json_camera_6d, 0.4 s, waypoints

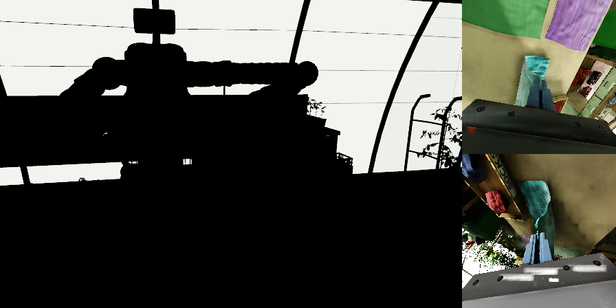R -374 31 1144, 61 79 -9, -20 27 94, 5. L 34 31 1227, 4 96 -26, 19 -26 -95, 3. Base. Camera 1282, 1 -97 -23
{"right": {"position": [-0.374, 0.031, 1.144], "rotation": [-0.767, 0.556, -0.320, -0.199, 0.268, 0.943], "gripper": 0.005}, "left": {"position": [0.034, 0.031, 1.227], "rotation": [0.981, 0.008, 0.196, 0.191, -0.264, -0.945], "gripper": 0.003}, "base": [0.000, 0.000, 0.000]}

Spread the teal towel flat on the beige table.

{"right": {"position": [-0.384, 0.058, 1.191], "rotation": [-0.752, 0.545, -0.371, -0.185, 0.366, 0.912], "gripper": 0.007}, "left": {"position": [0.025, 0.057, 1.272], "rotation": [0.981, 0.008, 0.191, 0.181, -0.369, -0.912], "gripper": 0.000}, "base": [0.000, 0.000, -0.001]}
